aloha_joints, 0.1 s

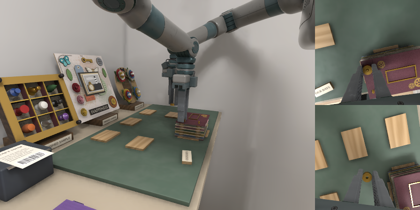R joints 87 45 -113 104 80 -66 -15, 572 -264 104, 0 0 -100, -97 22 0, 23. L joints 81 1 -111 101 76 -72 -71, 453 -98 87, 0 0 -100, 9 -100 0, 22. Torso joints 874. Base. Camera 173 570 295, 49 -84 -22, -86 -51 3
[1.417, 0.020, -1.936, 1.765, 1.332, -1.249, -1.237, 0.18, 1.511, 0.779, -1.974, 1.823, 1.399, -1.147, -0.255, 0.18, 0.874, 0.000, 0.000, 0.000]

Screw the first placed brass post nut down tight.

[1.438, 0.016, -1.960, 1.767, 1.351, -1.215, -1.605, 0.11, 1.511, 0.780, -1.974, 1.824, 1.399, -1.147, -0.255, 0.12, 0.874, 0.000, 0.000, 0.000]
